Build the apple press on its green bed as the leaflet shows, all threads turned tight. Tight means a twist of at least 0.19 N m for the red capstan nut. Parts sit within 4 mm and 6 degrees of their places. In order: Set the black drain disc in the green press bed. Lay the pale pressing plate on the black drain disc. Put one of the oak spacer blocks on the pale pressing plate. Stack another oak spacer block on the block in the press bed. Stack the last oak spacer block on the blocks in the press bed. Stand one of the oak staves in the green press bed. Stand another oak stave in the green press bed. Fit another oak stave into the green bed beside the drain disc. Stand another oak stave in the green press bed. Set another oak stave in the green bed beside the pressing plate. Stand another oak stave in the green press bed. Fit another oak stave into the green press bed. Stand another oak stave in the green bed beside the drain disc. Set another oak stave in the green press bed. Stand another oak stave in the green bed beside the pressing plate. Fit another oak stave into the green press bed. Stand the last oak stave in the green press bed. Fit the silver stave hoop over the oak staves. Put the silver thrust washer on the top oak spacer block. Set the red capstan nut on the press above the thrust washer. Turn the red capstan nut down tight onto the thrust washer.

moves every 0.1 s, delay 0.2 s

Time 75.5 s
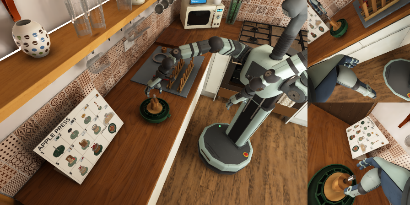C549 R497681435504599484404500472066t513500604i521578605m505578605r492534555e586622472 L621691419538592512592463493081t513510603i518411604m503411605r489410602e672584398

R500507556498517502500
R499509559498517502500
R499509559498517502500
R499509558498518502500e499497507
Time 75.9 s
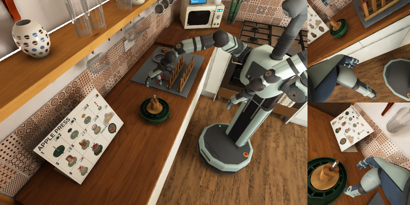C549 R497683456498598481400497495066t513500604i521578605m505578605r492534555e590614473 L621691419538592512592463493081t513510603i518411604m503411605r489410602e672584398

R500508557498518502500e497499507
R501508557498517501500
R501508557498517501500
R501509558499517502500
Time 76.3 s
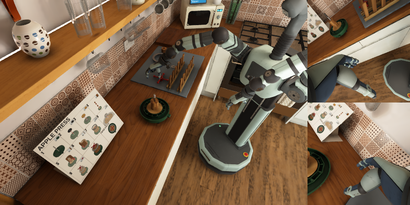C549 R496687480491597479402495520066t513500604i521578605m505578605r492534555e590612477 L621691419538592512592463493081t513510603i518411604m503411605r489410602e672584398

R502509557499517502500
R503509556498517502500
R504509556498518502500
R505509557498518502500
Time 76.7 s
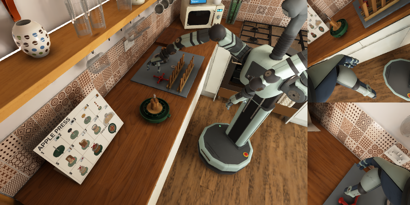C549 R497691504483597480410494544066t513500604i521578605m505578605r492534555e587612484 L621691419538592512592463493081t513510603i518411604m503411605r489410602e672584398

R506508557499518502500e490507517
R508509556499517502500e490508517
R509508556498517502500e490508519
R510508555498517502500e491508522
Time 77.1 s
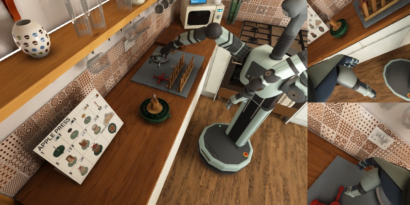C549 R499695528476596483425493565066t513500604i521578605m505578605r492534555e583614492 L621691419538592512592463493081t513510603i518411604m503411605r489410602e672584398

R511508555498517502500
R512509555499518502500
R513508555499518502500
R514508555498517502500
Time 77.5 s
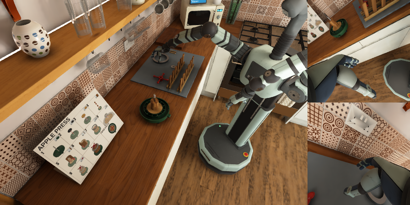C549 R502699551470594487443493582066t513500604i521578605m505578605r492534555e580617502 L621691419538592512592462493081t513510603i518411604m503411605r489410602e672584398

R515508555498517502500
R516508554498517502500
R516508553499517502500
R517508554499517502500
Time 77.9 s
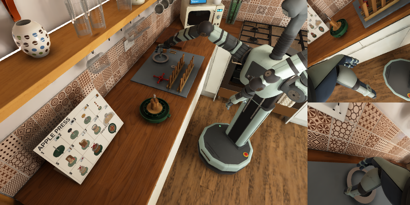C549 R508703574465593492465495594066t513500604i521578605m505578605r492534555e578621514 L621691419538592512592463493081t513510603i518411604m503411605r489410602e672584398

R517508553498517502500
R517508553498517502500
R517508553499517502500
R517509553499517502500
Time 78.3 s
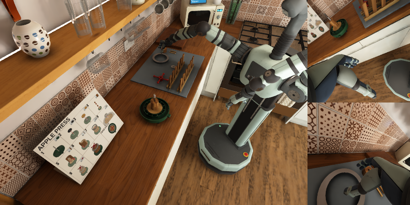C549 R515707597462592499490497599066t513500604i521578605m505578605r492534555e579628527 L621691419538592512592463493081t513510603i518411604m503411605r489410602e672584398

R515508550499517502500
R514509544499515502500
R510511529499510501500
R507512515
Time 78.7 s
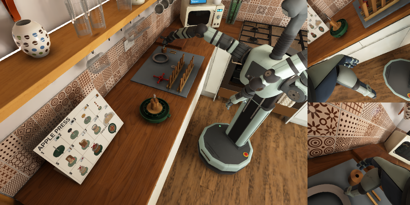C549 R521711619460591506513499599066t513500604i521578605m505578605r492534555e581639540 L621691419538592512592463493081t513510603i518411604m503411605r489410602e672584398

R503507505500501500500
hold
hold
R502499499
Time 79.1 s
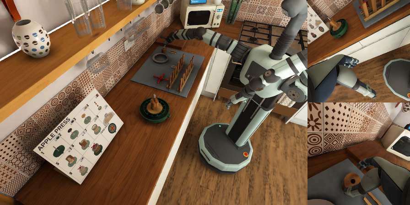C549 R522715623460591507518500598066t513500604i521578605m505578605r492534555e582644544 L621691419538592512592463493081t513510603i518411604m503411605r489410602e672584398

hold
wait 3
R501499498
hold
hold
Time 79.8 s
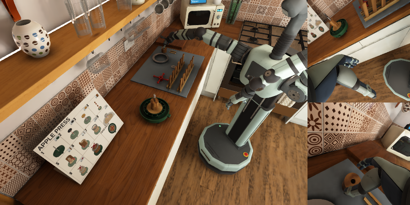C549 R522715623460591507517500598066t513500604i521578605m505578605r492534555e582644544 L621691419538592512592463493081t513510603i518411604m503411605r489410602e672584398

hold
R502503498
R502508496
R502511496
R501511497
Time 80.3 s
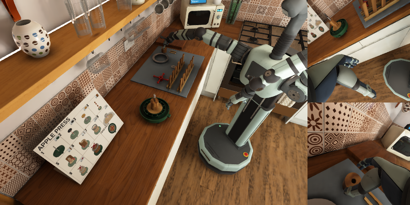C549 R522716623460591507517500598066t513500604i521578605m505578605r492534555e581645543 L621691419538592512592463493081t513510603i518411604m503411605r489410602e672584398

R502510498
R502509499
hold
hold
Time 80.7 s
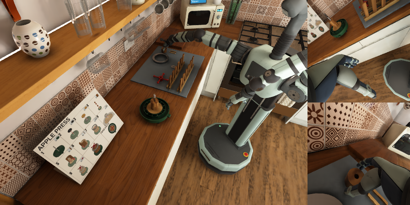C549 R522721622460591507517500598066t513500604i521578605m505578605r492534555e581648543 L621691419538592512592462493081t513510603i518411604m503411605r489410602e672584398

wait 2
R502499499
Rt500504500i499496500m500496500
R502500499t500505500i499495500m500495500
Rt500505500i500495500m500495500
